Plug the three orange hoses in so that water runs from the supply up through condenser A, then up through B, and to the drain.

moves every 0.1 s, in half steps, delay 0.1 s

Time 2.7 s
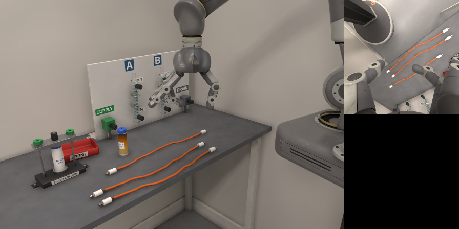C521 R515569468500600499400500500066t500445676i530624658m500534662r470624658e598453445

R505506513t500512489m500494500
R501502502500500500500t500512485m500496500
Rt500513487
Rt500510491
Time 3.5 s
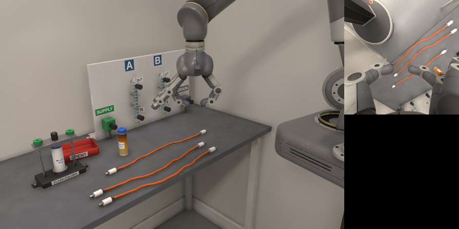C521 R516572471500600500400500504032t500470657i530624658m500525660r470624658e598453446

Rm500501500 B505500500
Rm500501500 B518500500
B534500500
B545500500
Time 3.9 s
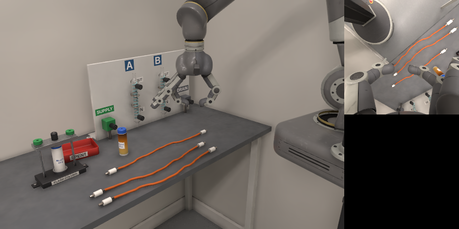C521 R515572473500600500400500504031t500471658i530624658m500525660r470624658e596453449

B548500500
B542500500
B529500500
B513500500
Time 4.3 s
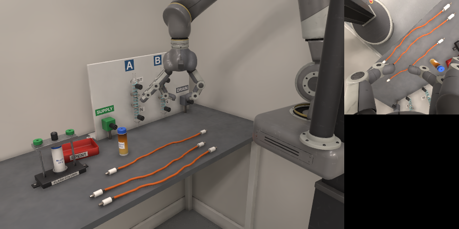C521 R504572492500600500400500504030t500472658i530624658m500525660r470624658e586453466

hold
hold
hold
hold
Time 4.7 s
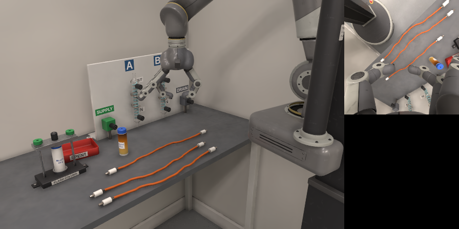C521 R503572494500600500400500504029t500472658i530624658m500525660r470624658e584453469

hold
hold
R508512521503506501500
R516526544503514501500
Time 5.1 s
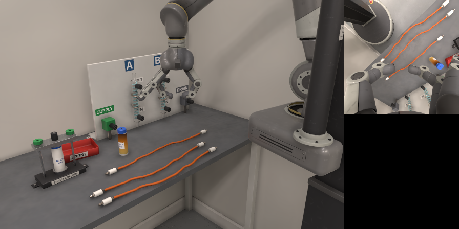C521 R503572494500600500400500504029t500472658i530624658m500525660r470624658e584453469

R526538566503520501500
R532546579505524501500
R533550585508526502500
R533550585510526501500
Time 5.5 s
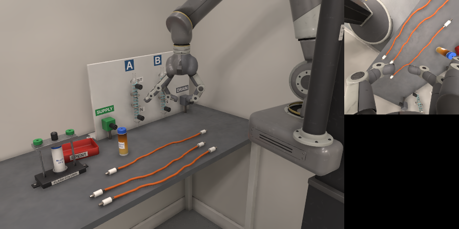C521 R508580507500600503402499518029t500472658i530624658m500525660r470624658e582454473

R532552583509524499500
R533556580507526500500
R531558581507526500500
R531560581509526499500
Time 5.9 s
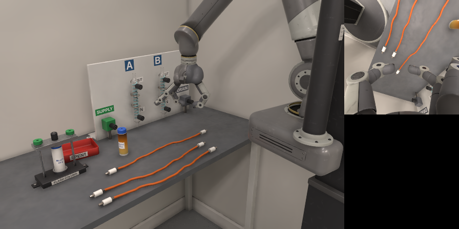C521 R515592526500600508407497538029t500472658i530624658m500525660r470624658e577457481

R530562580509526499500
R528564576509526499500
R528564576509526499500
R529566574508524498500
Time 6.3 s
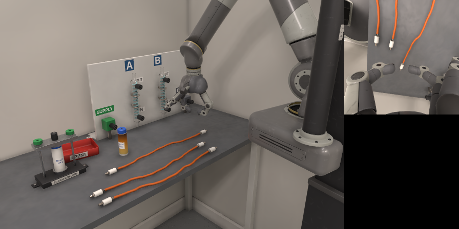C521 R522606544504599513417496555029t500472658i530624658m500525660r470624658e569463492

R526566573508524498500
R522564566508522498500
R516556544506514499500
R508544521504506500500
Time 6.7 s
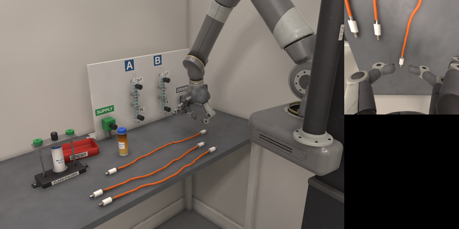C521 R528620560508598516429494570029t500472658i530624658m500525660r470624658e560473503

R501530506
R500520500
R500512500
R500506500
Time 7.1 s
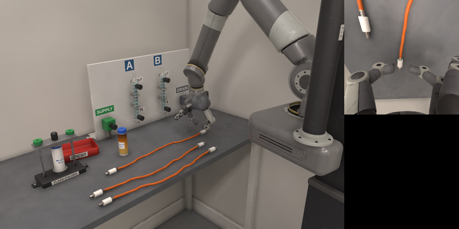C521 R529628563509598518430493572029t500472658i530624658m500525660r470624658e555478506

R499502498
hold
hold
hold
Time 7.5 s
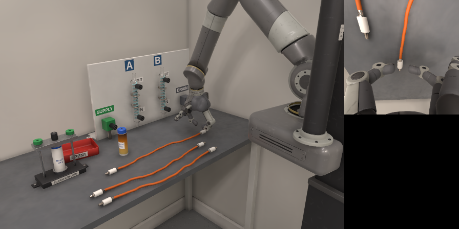C521 R529629563509598518430493571029t500472658i530624658m500525660r470624658e555479506

R500518500500504500500
R500536500t500503500m500496501
R500540500500502500500t500504500
R500532500501502502500m500495500
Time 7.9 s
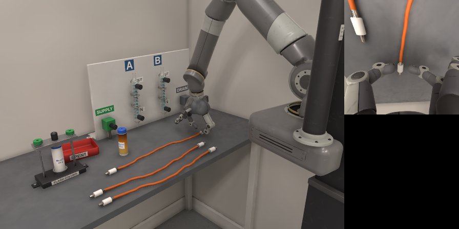C521 R529633563509598518432493573029t500473658i530624658m500525660r470624658e553481508

R500526500t500504500m500494500
R499522498t500504500m500494500
R497514499m500495500
Rm500494500
